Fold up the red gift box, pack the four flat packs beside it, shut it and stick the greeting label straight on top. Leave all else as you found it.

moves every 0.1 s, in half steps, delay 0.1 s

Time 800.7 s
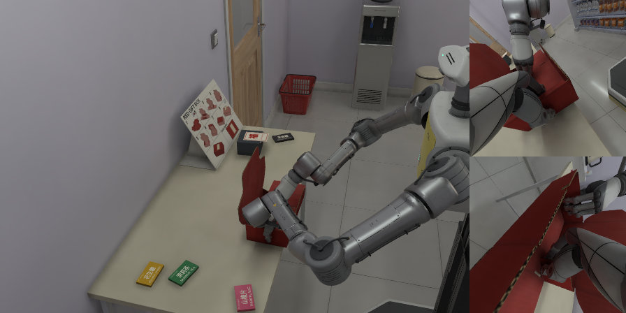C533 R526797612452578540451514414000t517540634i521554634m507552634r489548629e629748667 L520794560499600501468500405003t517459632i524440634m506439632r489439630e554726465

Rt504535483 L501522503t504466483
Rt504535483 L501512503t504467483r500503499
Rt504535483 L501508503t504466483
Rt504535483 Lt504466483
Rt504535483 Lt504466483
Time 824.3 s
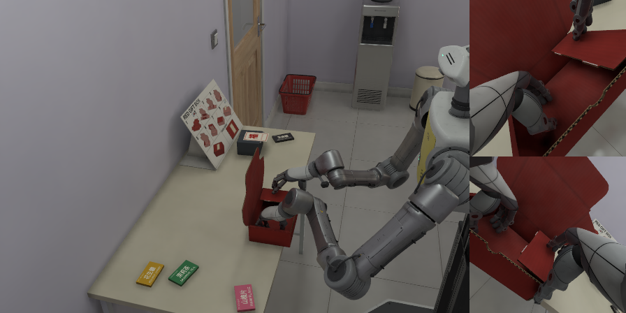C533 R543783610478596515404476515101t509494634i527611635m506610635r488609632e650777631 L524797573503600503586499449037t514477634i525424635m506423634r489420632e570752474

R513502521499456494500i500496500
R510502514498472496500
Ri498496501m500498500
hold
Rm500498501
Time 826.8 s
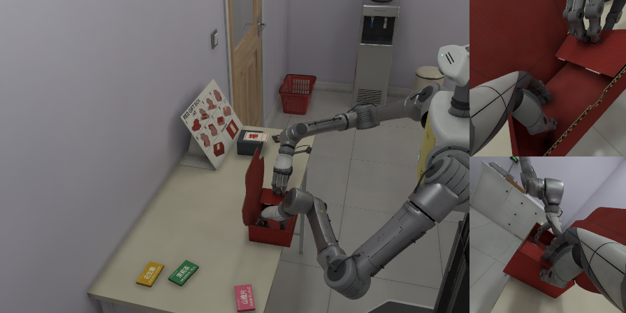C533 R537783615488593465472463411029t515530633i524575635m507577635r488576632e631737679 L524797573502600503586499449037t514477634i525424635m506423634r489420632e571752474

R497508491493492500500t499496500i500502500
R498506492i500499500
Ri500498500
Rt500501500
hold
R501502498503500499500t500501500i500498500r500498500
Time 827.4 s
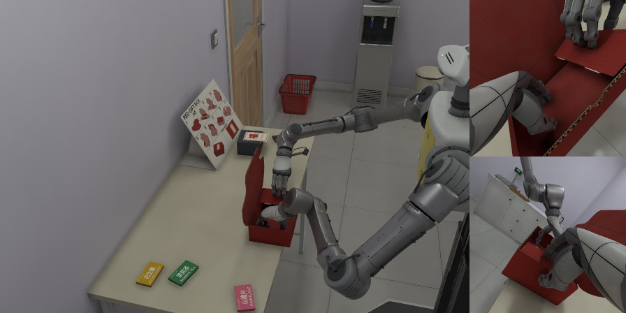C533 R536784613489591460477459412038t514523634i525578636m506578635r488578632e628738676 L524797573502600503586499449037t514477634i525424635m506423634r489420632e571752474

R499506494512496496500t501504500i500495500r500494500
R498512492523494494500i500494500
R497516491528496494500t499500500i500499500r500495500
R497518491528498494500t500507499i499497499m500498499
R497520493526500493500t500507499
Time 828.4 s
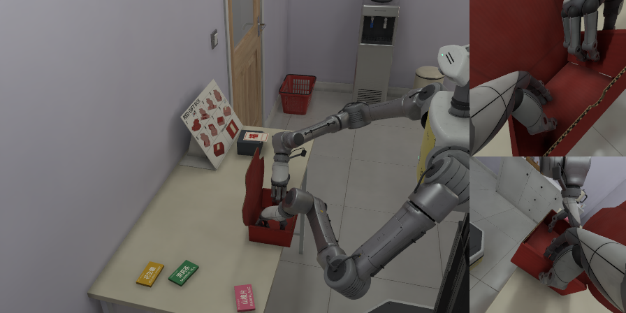C533 R536791613498600494478494403030t515528634i524573635m506575635r488571632e619732675 L524797573502600503586499449037t514477634i525424635m506423634r489420632e571752474

R500516500t500510498i500495499m500497500r500498500
R500514500506500499500t500510498i500494499
Rt499510498m500498500
R500506500t499511498i500494499m500498500r500499500
Rt499512497i499493498m500497499r500498500
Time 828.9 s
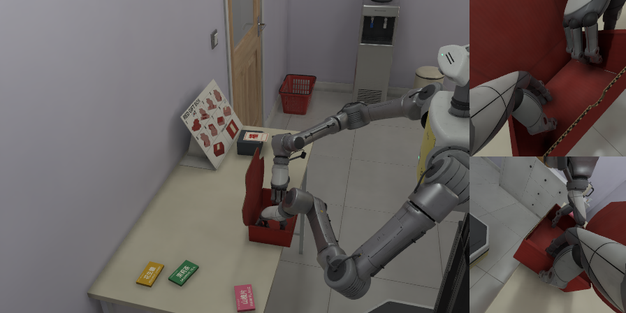C533 R536793614499600500477500403023t515531633i525570635m506572635r488569632e618732674 L524797573502600503586499449037t514477634i525424635m506423634r489420632e571752474

R501506503t499513496i499492498m500497499
Rt499515496i499490498m500497499r500496499
R499506504t499515495m500497499r500495498
Rt499516495i499488497m500496499
R499506504t499517495
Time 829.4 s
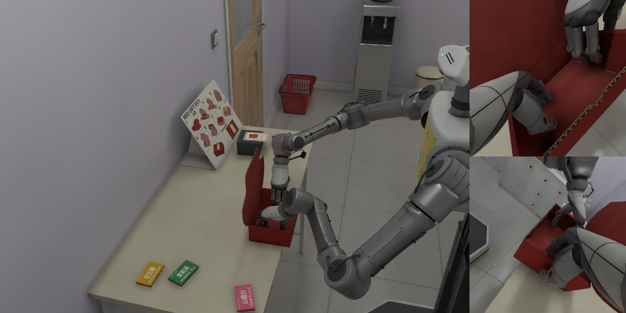C533 R536793614499600500478500403021t516533633i525570635m506570634r488568632e618732674 L525797573502600503586499449037t514477634i525424635m507422634r489420632e571752474

R499506504t499518495i499487496m500496499
Rt499519494m500496499
Rt499519494i498486496
Rt499520493m500495498
Rt499521492i498485495
R498504503500498500500t499522492
R497502505497498501500t499523492i498484495m499494498
R494500506497498501500t499524491i498483494r500495498
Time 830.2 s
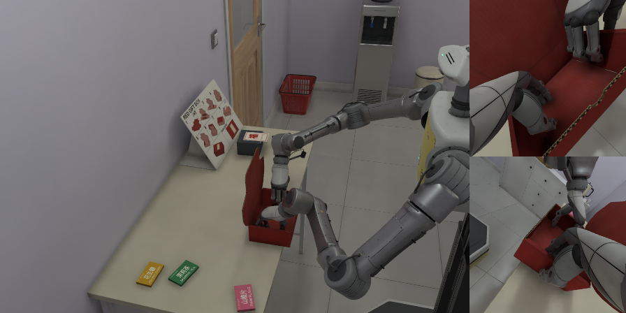C533 R536793614499600499478499402019t516534633i525569635m507569634r488568631e618732674 L525797573502600503586499449037t514477634i525424635m507422634r489420632e571752474

R491500506496498502500t499525491
Rt499525490i498482493m500493497
R497500505497500501500t499528489i497480493m500491497 Lt500498500
R497500505497500501500t499529488i497479493
R498500503497500501500t499529488 Lt500499500i500499500
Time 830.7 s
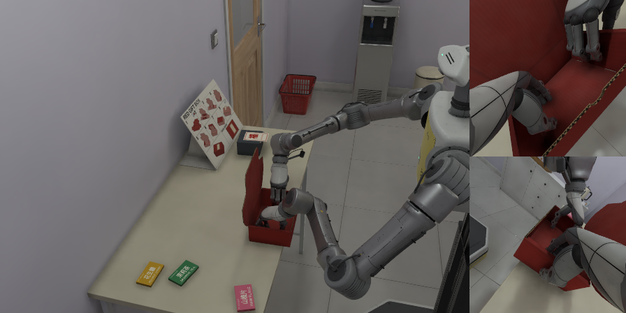C533 R536793615499600496480496402017t516535633i526569635m506569634r488567631e618732674 L525797573502600503586499449037t514476634i525424635m506423634r489420632e571752474

R496498502496500502500t499530487i497479492m500492497r501496499
R496498499496500502500t499530487i497480492m500492497 Lt500498500
R497498498496500502500t499530486i497480492r500497499 Lt500496500i500501501m500500501
R498496496t498530486m500495499r500498500 Lt500494500
R498496496496500499500t498531485i496483493m500494498 Lt500493499i500501500m500500501
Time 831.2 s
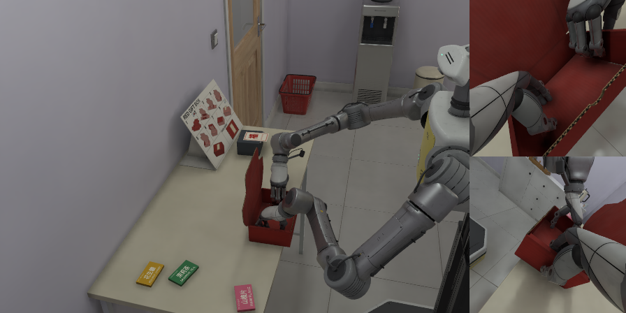C533 R536793616498600493479493402004t517541632i526561634m506561632r489562629e619733674 L524797573502600503586499449037t514477633i525424635m506423634r489420632e571752473

R498498496496500499500t498531485i495482493m499493498 Lt500494500
R498498496496500502500t498531485i496481492r500497499 Lt500496500i500499500m500499501
R498498496496500502500t498531485 Lt500497500
Rt498531485m500493497 Lt500498500
Rt498532484i494482492 Lt500499500
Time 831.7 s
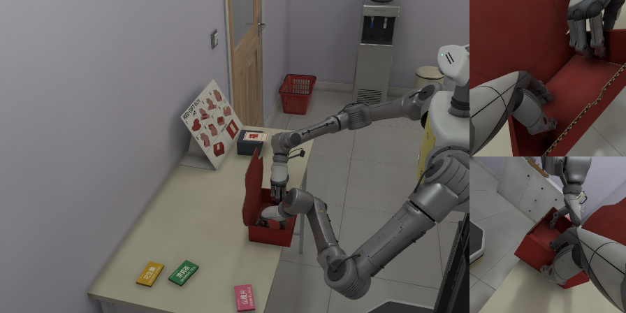C533 R536793616497600490479490403003t517541632i528560634m506561633r489561630e620733674 L524797573502600503586500449037t514476634i525424635m506423634r489420632e571752473

Rt497532484
Rt497532485 Lt500498500
R498500496t497531484 Lt500496500
R496508495511500498500t497531484m500493496e483490496 Lt500495500i500501500
R497518493519500496500t496531484 Lt500495500
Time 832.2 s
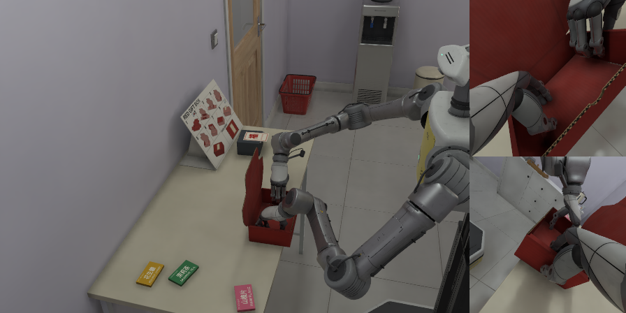C533 R536793616497599490479490403003t517541632i525561635m506561633r489561630e620733674 L524797573502600503586500449037t514477633i525424635m506423634r489420632e571752473

R497524493515500496500t496531485r500497499 Li500501500
R498530496507500497500t504533484i497481491m499494498r500498500 Lt500497500i500501500
R498530499t504533483 Lt500498500
Rt504533483 Li500500501
R499520497t504533483r500497499 Lt500499500
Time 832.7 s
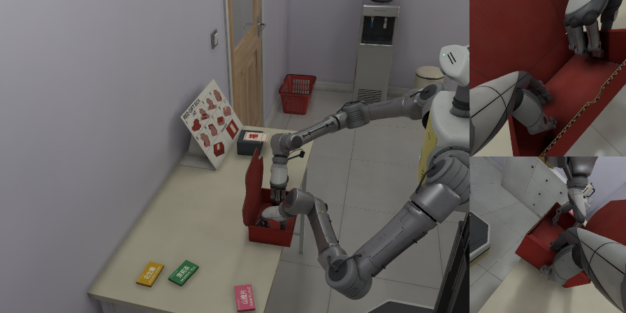C533 R536794616499600500479500402003t517541632i525561634m506561633r489561630e617731674 L525797573502600503586500449036t514475633i525424635m506422634r489420632e571752473

R499512497t504533483 Li500499500
Rt504533483m500493497 Lt500499500
Rt504533483 Lt500499500m500499501
Rt504533483
Rt504533483 Lt500496500i500499500m500500501
Rt504533483 L503524495t500495500i500500501
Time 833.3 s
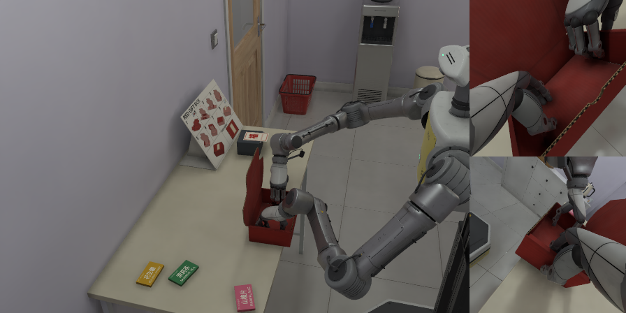C533 R536794616500600500479500402003t517542632i525561634m506561633r489561630e617731674 L525797573502600503586500449036t514476633i525425635m506423634r489420632e571752473

Rt504533483 L501508496498494499500t500497500i500499500m500499501
R497512498t504533483 L497494498498490499500t499501501i500496501m500497501r500498500
R482512502t504533483 L479492503t499506501i500494501m500496501r500497500
R465512506500502500500t504532483 L462492506
R457512507t504532483 L454496508502502501500
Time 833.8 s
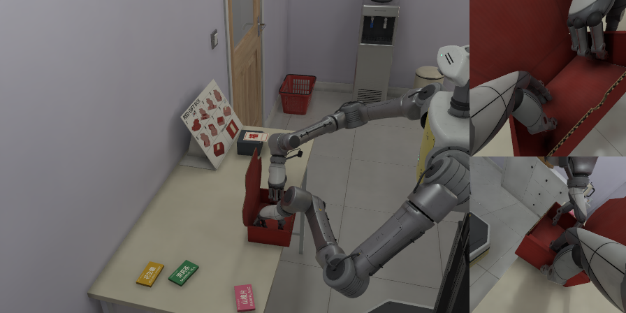C533 R533794616500600500479500402003t517542632i525561634m506561633r489561630e616731673 L522797573502600502588499453042t514478634i525420636m506419635r489418632e570752475

R457512510t504532484 L453498509
R458512508502504501500t504532484 L455498511500502500500
R460512509t504532484 L456500509500502500500
R457512510500504500500t504532484 L455500511e478478519
R460512509t504532484 L458500508502502501500e478480519
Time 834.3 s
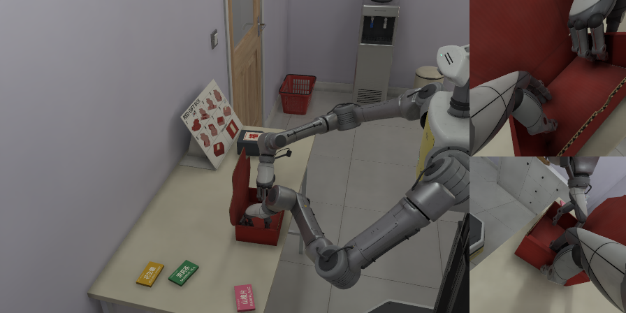C533 R521794619500600500477500403003t517542632i525561634m506562633r489562631e607729667 L509796576503600502587499451045t514480634i525419636m506419635r489418632e565748480

R474512507t504532484 L472498506e487488513
R493512503t504532484 Le496498507
Rt504532484
Rt504532484
R500500500500500500500t504532484
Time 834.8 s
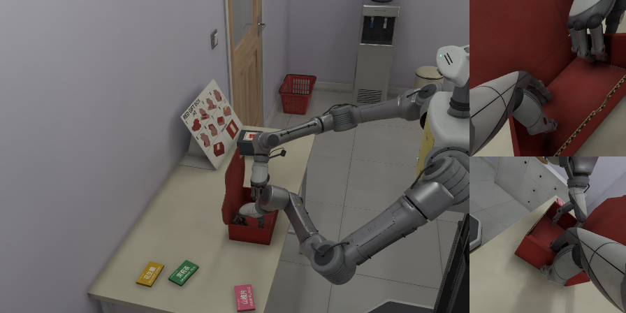C533 R516794619500600500476499403003t517542632i525561634m506562633r489562631e603728663 L504796577502600503587500450045t514480634i525419636m506419635r489418632e562745482

Rt504532484
Rt504532483
Rt504532483
Rt504532483
R503498499t504532483
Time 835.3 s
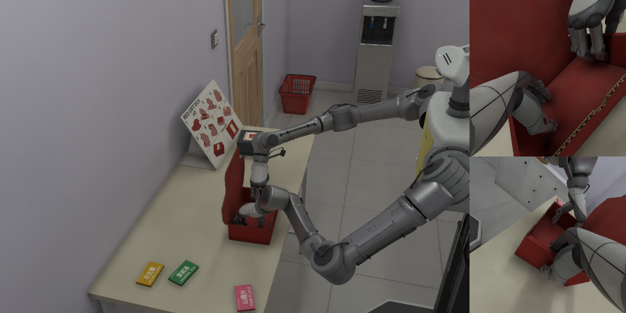C533 R516794619500600500477499403003t517542632i525561634m506562634r489562631e603728663 L504796577502600503587500450045t514480634i525419636m506419635r489418632e562746482

Rt504532483
Rt504532483
Rt504532483
Rt502525489i497485494m500494497r500497499
R503506499t501509497i499495498m500498499r500499500 L505506496500498500500
R504512501502502501500t500499500i501500500m500501500r500501500 L506512494500496500500
R504512501i500501500 L509516494500494500500
R503512502501500498500i500501500m500501500r500501500 L507520493498494499500
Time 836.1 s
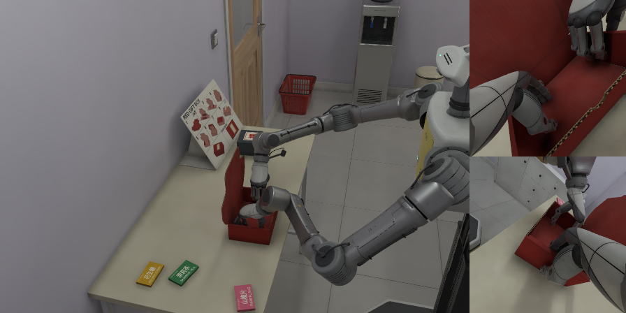C533 R516794619499600500476500403006t517540632i526562635m506563634r489563631e603728663 L505797577502600503588500452045t514480634i525419636m506418635r489418632e563746482

R499504502501496498500t500499500m500501500r500501500 L506520494
R496496499500494500500t500497500i500502500m500503500r500503500 Lt500502500
R494494498500494500500i500502500m500503500r500503500 Li500500499
R493488496500494500500i500502499m500502500 Lm500502501
R495466497m500499500 Lt500502500
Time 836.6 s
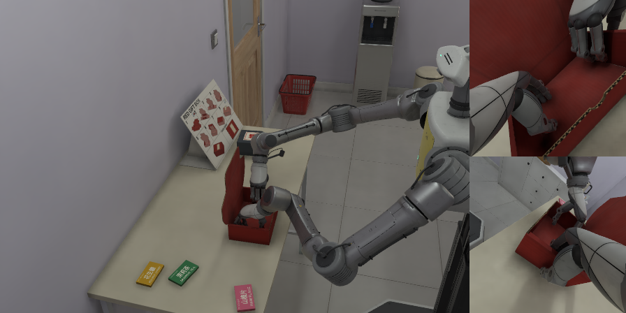C533 R516794620500600500480500402013t517537632i525566635m506567634r489566631e602728661 L505797577501600503588500453045t514479634i525418635m507417635r489418632e564747482

R501442498500498500500t500498501i500502500m500500501r500502500
R502418501t499497501m500501501
R502412504503500499500t499497501m500502501 Lt500498500i500501500m500500501
R505446511511506498500i499501501r500501500 Lt500493499i500503500m500501500
R505486518518510495500t500498501 Lt501490499i499505500m500503500
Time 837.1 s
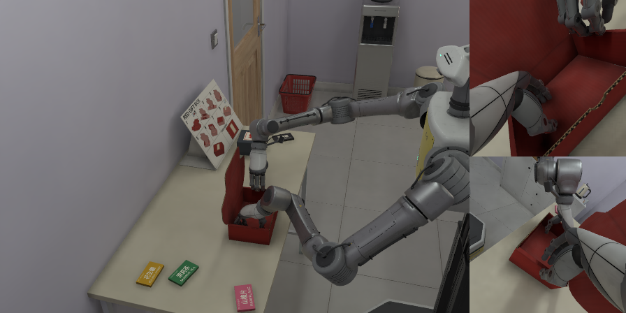C533 R515777620499600502481502402017t516534633i525568635m506568635r489569631e601721666 L505797577501600503588500453045t514479633i525419635m507417635r489418632e564747482

R503512514515508496500m500501500 Lt500490499
R501518506 Lt500491499
R501520498 Lt500495500i500501500
R502520501 Lt499499500i500499500
R501526503i501503501 L505518496t499502500m499502500
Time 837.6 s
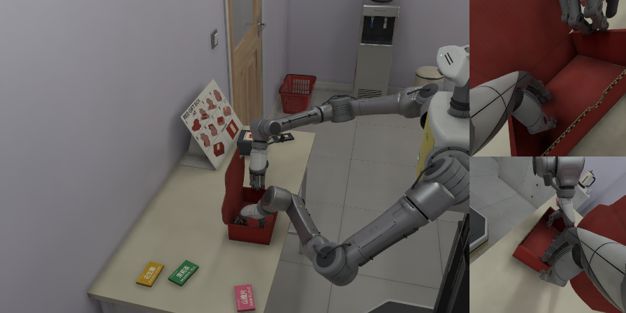C533 R516779622502600510476510403018t516533634i524566634m506568635r489569631e601719667 L505797576501600503588500453037t515473633i524422635m507417634r489418632e564747482

R502530504 Lt499503501i500498501m499502501
Ri501505502 Lt499505501i500498500
Ri501507502m500502502
Ri501508503m500503502 Lt499506501
Ri501509503 Lm500501501
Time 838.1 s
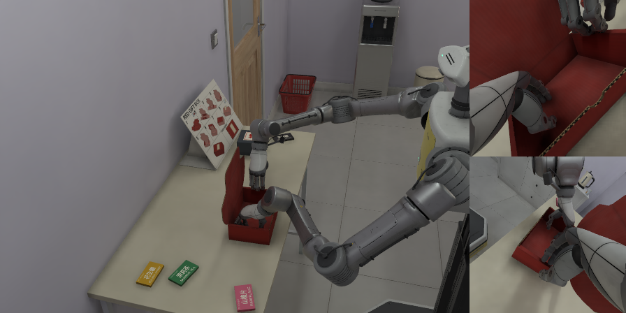C533 R516779622501600509476509403017t516532634i525564634m506567634r489569631e601720666 L505797576501600503588501453038t515473633i524420635m506418634r489418632e564747482

R503524507i501510503m500504502 L502514497
R503506507i501510503e498492503 L502492497t498510501i501496501m500497501r500496500
R503488507i501511504m501504503 L504464498t497516501i501489501m500491501r500490500
R503468502i501510503 L503426499t497517500i500485500m500487500r500487500
R506454499502502501500i500502500 L507400497m500489500r500490500
R514462504502514504500i499495498m499498499 L522402488e477462484
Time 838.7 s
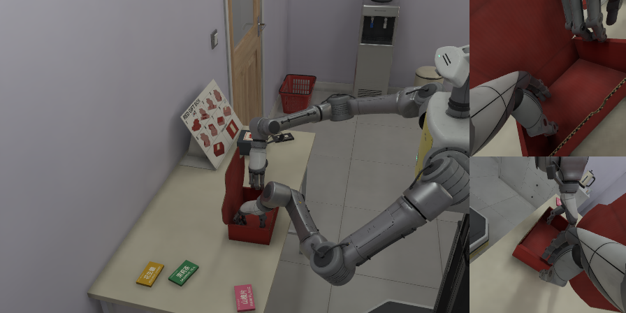C533 R515777623502599510476510403025t516532634i526575637m507571637r489569631e601718668 L505790576502600503589499454063t512488634i525409636m507409635r489408632e562745481

R520480513501528506500i499494498 L535422473499500502500i500498500e486470471
R523492520500538507500i500496499 L539458435491498506500
R522496524500542507500i500498500m500499499 L533494397483496511500
R526496527502542508500 L507512375482496512500
R529496529502542508500 L476516371483496511500e522478413
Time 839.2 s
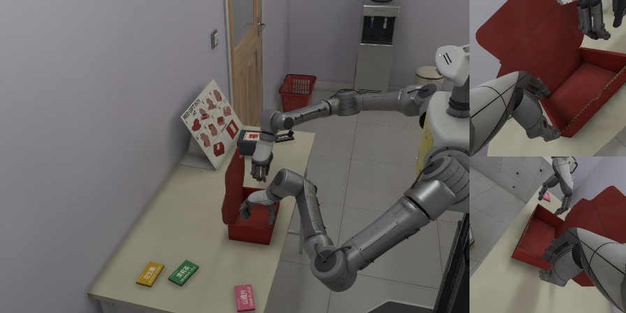C533 R520771628500599511451509413021t516532634i525569635m506569636r489569631e611717677 L512775563497600497589502455075t511495634i525403635m507403635r489403632e561740468

R532496531502542508500 L444516379483496511500e513468427
R533496534502542508500 L422516393483496511500e507470447
R532496538502542508500 L406516411486496510500e497474472
R534496539502542508500 L390516427489496509500e487476494
R535496538502542508500 L380514446489496509500e474480521
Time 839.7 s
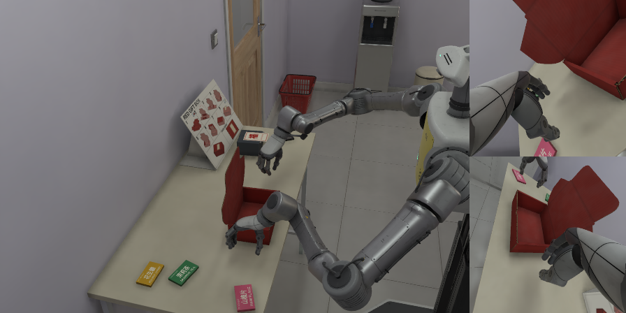C533 R527770636497599513421506439020t516532634i525569636m506569635r489569631e627721686 L496779532487598483591504458075t511495634i525403635m507403635r489403632e565733450

R533496537502544508500 L376514463489498509500e466484544
R533496534502544508500 L387512482492498509500e467490557
R529496532502542508500 L404508496494498508500e467494564
R529496529502542508500 L413506507496500507500e467494572
R526496527503542507500 L415504513498500506500e468492580
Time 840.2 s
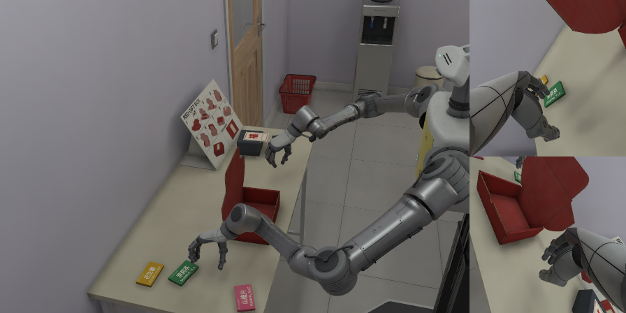C533 R536768646495599515403498475020t516532634i525569636m506569635r489569631e640728688 L464783523482595474591506460075t511495634i525403635m507403635r489403632e557728460

R522498522503540507500 L414504517e468488592
R519498518501536506500 L421504517499500504500
R512500511501524503500 L453500512
R505500503 L486498507
R502498497503500499500
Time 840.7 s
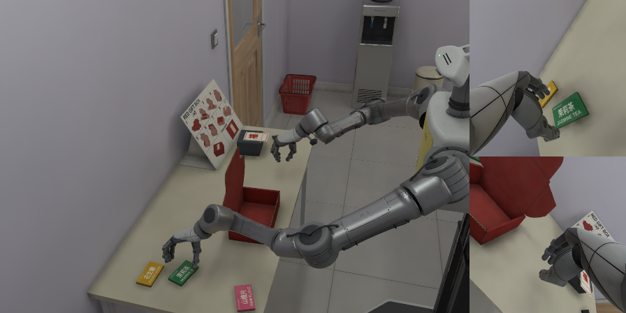C533 R540768652494598517401493508020t516532634i525569636m506569635r489569631e645735686 L444785526481594472591507460075t511495634i525403635m507403635r489403632e549725480

hold
hold
hold
hold
R504498501 L503498502
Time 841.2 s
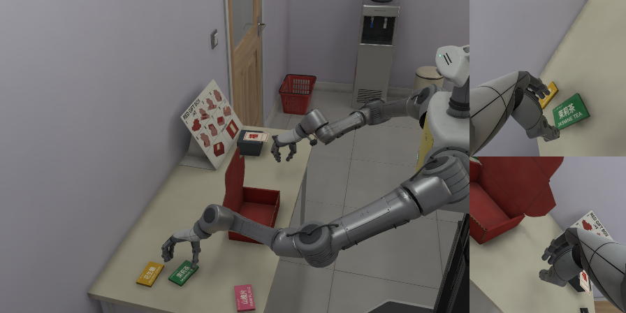C533 R540768652494598518401493508020t516532634i525569636m506569635r489569631e644735686 L443785526480594473591508460075t511495634i525403635m507403635r489403632e550725480

hold
hold
hold
L503526499
L502554501
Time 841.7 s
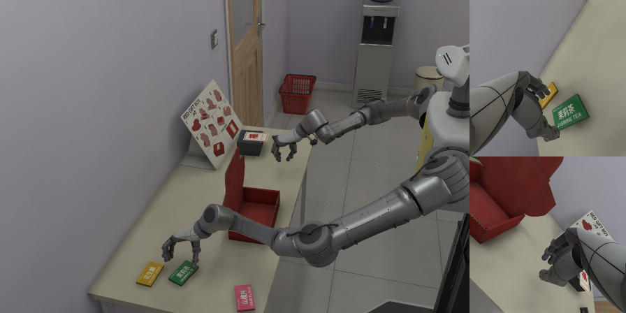C533 R541768652494598518401493508020t516532634i525569636m506569635r489569631e644735686 L443785527480594473591508460075t511495634i525403635m507403635r489403632e550725481

L503558502
L503544499
L504532498
L506522499
L504510498
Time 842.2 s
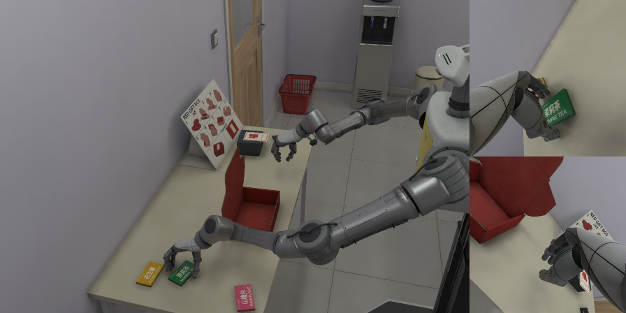C533 R541768652494598518401493508020t516532634i525569636m506569635r489569631e644735686 L443797527480594473591508460075t511495634i525403635m507403635r489403632e551730488

hold
hold
hold
R499498497 Lt500498500i500502500m500502500r500501500
Lt501494500i500505500m500505500r500504500
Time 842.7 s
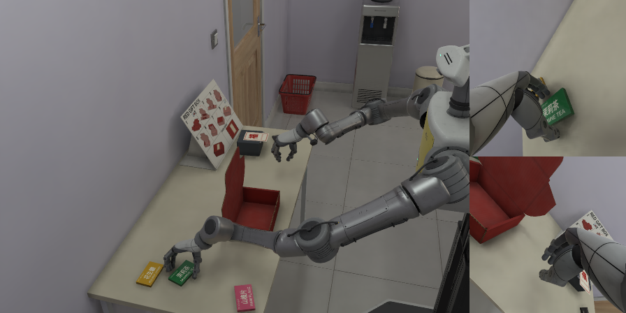C533 R541768652494598518401493508020t516532634i525569636m506569635r489569631e644735686 L443798527480594472591507459076t511495634i525403635m507403635r489403632e551730489

Lt501491500i500508500m500508500r500508500
Lt502488501i500510500m500510500r500510500
Lt502487501i500511500m500511500r500511500
Li500506500m500505500r500506500
Lt502489500i500505500m500505500r500505500
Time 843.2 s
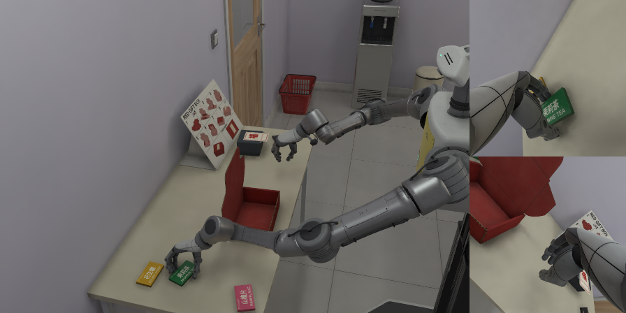C533 R541768652494598518401493508020t516532634i525569636m506569635r489569631e644735686 L444798527481594472591507460061t511493634i525415635m507415636r489414632e551730489

Li500504500m500504500r500504500
Lt502489500
Lt500497500i500502500m500501500r500503500
Lt501488499i500505499m500502499r500504500
Lt501480498i500509498m500505498
Lt501477497i499510498
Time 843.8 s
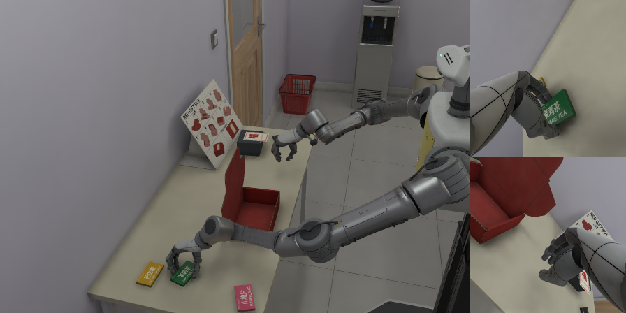C533 R541768652494598518401493508020t516532634i525569636m506569635r489569631e644735686 L443798527480594472591507460054t512491634i525421635m507420635r489423632e551730489

Lt502476497i499511498m500507499
L503508499t502477497i499512498r500503500
L503498499t501477497m500507499
L504482498t501477497
L504456498t501477498
L504434498t501478497i499513497
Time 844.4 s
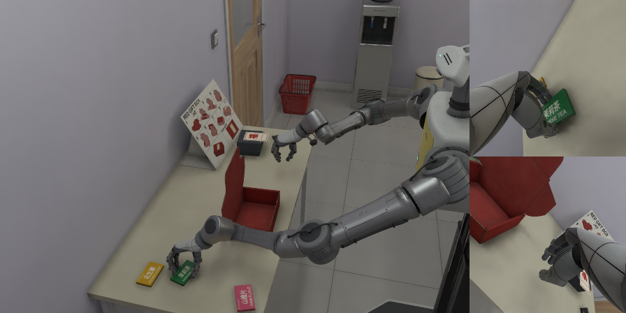C533 R541768652494598518401493508020t516532634i525569636m506569635r489569631e644735686 L443797527480594472591508460051t512488634i525421636m507421635r489427632e551730487

L504450501t501478497e489476488
L504480498t501478497
Lt501479497
Lt501479497
Lt501479497
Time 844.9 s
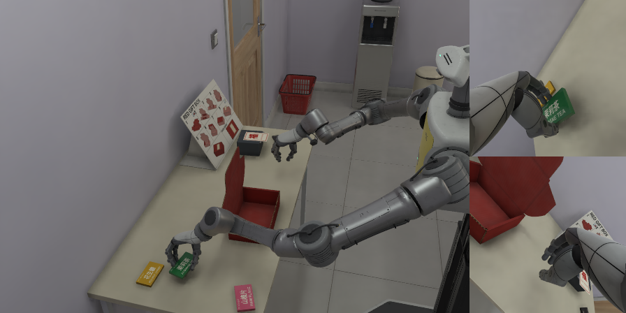C533 R541768652494598518401493508020t516532634i525569636m506569635r489569631e644735686 L444788527480594473591508460050t512488634i525421636m507421635r489427632e550726482

Lt501479497
L504496498t501479497
L504496498t501479497
L504496498t501479497
Lt501479497
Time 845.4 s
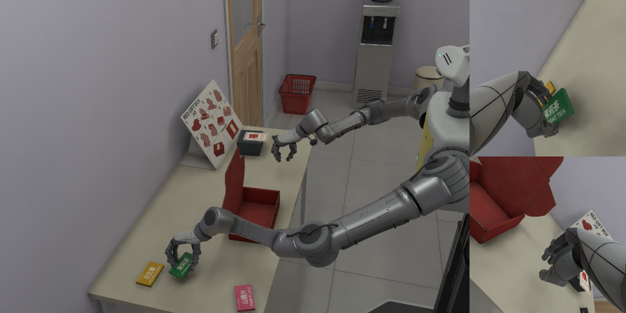C533 R541768652494598518401493508020t516532634i525569636m506569635r489569631e644735686 L444788527480594473591508460050t512488634i525421636m507421635r489427632e550726482

Lt501479497
Lt501479497i498514497
L525480495t501479497
L567446489t501479497
L598422491501498498500t501479497
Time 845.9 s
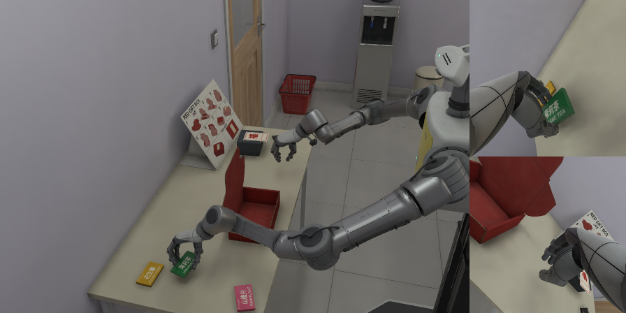C533 R540768652494598518401493508020t516532634i525569636m506569635r489569631e644735686 L447785526479594473591508460050t512488634i525421636m507421635r489427632e550726479

L610414501501494498500t501479497
L608420522499490497500t501479497e509486458
L605430541499488497500t501479497e499488487
L600438559499488497500t501479497
L598446573498488496500t501479497
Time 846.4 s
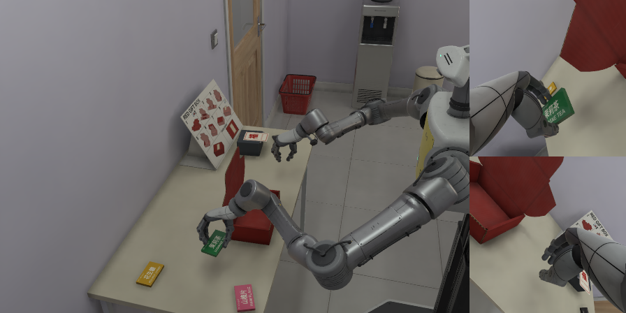C533 R541768652494598518401493508020t516532634i525569636m506569635r489569631e644735686 L475764531481594472594510466050t512488634i525421636m507421635r489427632e555724460

L593454584498488496500t501479497
L590464596498486499500t501479497i499514497
L580476607498486499500t501479497e479510606
L573490614497486498500t501479497e485510620
L564502620498486499500t500479497e493512630
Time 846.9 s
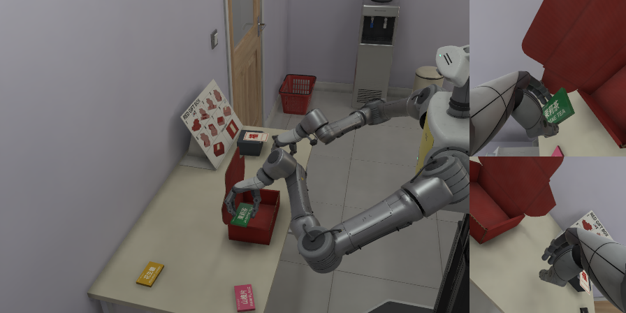C533 R541768652494598518401493508020t516532634i525569636m506569635r489569631e644735686 L498755556484594470597509478050t512488634i525421636m507421635r489427632e551728477

L559516621498486499500t500479497e505514633
L550534613500486500500t500479497e516516624
L538550598500486500500t500479497e526518609
L525564574500488500500t500479497e528520584
L514572548t500479497e527520554
